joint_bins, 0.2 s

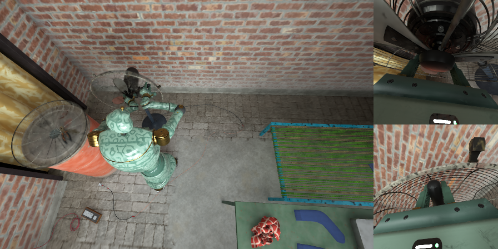R joints 73 27 -75 120 24 -107 -15, 568 -76 1194, 100 2 -7, -5 -59 -81, 28. L joints 49 17 -62 102 27 -135 -112, 562 166 1020, 76 52 -38, -1 -58 -81, 72. Torso joints 374. Base. Camera -341 -459 2359, 40 3 -91, -1 -100 -4

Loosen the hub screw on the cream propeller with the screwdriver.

128 128 127 128 126 130 128 38 128 128 128 128 128 128 128 152 128 128 128 128
